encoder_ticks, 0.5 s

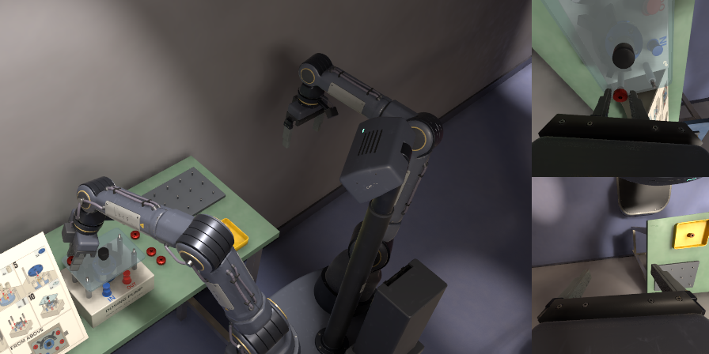R joints -27 6 -15 84 -18 95 11, 396 -243 257, 0 0 -100, 0 100 0, 110. L joints 1 15 -15 85 -32 66 61, 471 438 147, 12 28 -95, -92 39 0, 32. Torso joints 432. Base. Camera -464 889 1479, 46 -54 -71, -67 -73 12
1741,2112,1877,3003,1840,3126,2175,110,2059,2219,1879,3019,1685,2798,2738,32,432,0,0,2048

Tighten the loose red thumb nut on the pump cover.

1741,2111,1877,3006,1840,3124,2176,110,2002,2393,1730,2792,1810,3053,3376,32,434,0,0,2048
